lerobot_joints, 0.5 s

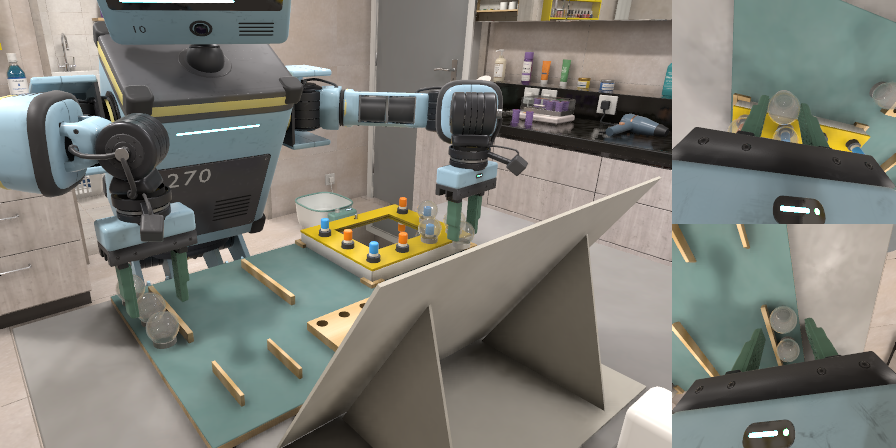R joints 135 48 -101 109 99 -87 55, 490 -229 82, 0 0 -100, 9 -100 0, 57. L joints 119 51 -80 95 89 -98 50, 548 298 80, 2 0 -100, 9 -100 0, 42. Torso joints 355. Base. Camera 1111 -360 420, -77 52 -37, 56 83 0
{"right_j1.pos": 135.0, "right_j2.pos": 48.2, "right_j3.pos": -100.7, "right_j4.pos": 109.4, "right_j5.pos": 98.9, "right_j6.pos": -86.8, "right_j7.pos": 54.9, "right_grip.pos": 51, "left_j1.pos": 118.9, "left_j2.pos": 50.7, "left_j3.pos": -80.5, "left_j4.pos": 95.5, "left_j5.pos": 88.9, "left_j6.pos": -97.6, "left_j7.pos": 49.7, "left_grip.pos": 38, "t1.pos": 355.3, "forward.pos": 0.0, "left.pos": 0.0, "turn_left.pos": 0.0}

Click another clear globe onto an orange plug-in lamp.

{"right_j1.pos": 134.9, "right_j2.pos": 48.2, "right_j3.pos": -100.7, "right_j4.pos": 109.3, "right_j5.pos": 98.8, "right_j6.pos": -86.7, "right_j7.pos": 54.8, "right_grip.pos": 51, "left_j1.pos": 124.8, "left_j2.pos": 60.6, "left_j3.pos": -77.1, "left_j4.pos": 111.2, "left_j5.pos": 97.6, "left_j6.pos": -104.4, "left_j7.pos": 56.8, "left_grip.pos": 28, "t1.pos": 356.0, "forward.pos": 0.0, "left.pos": 0.0, "turn_left.pos": 0.0}
